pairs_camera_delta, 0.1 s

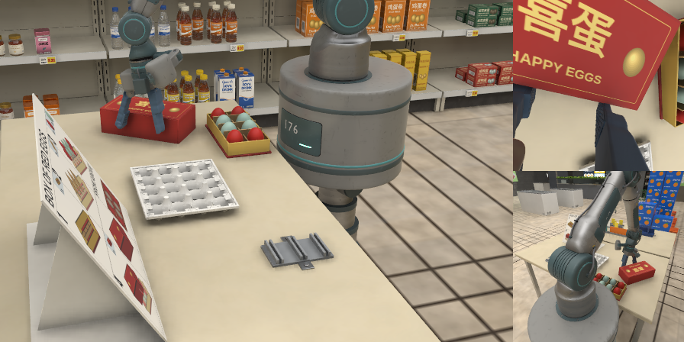R -243 -107 1661, 15 91 38, 95 -3 -31, 88. Base. Camera 673, 2 -90 -43

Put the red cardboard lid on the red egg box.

position x=+18 y=-16 z=+35 rotation rx=+0.6 ry=-6.6 rz=-3.6 grip=-1
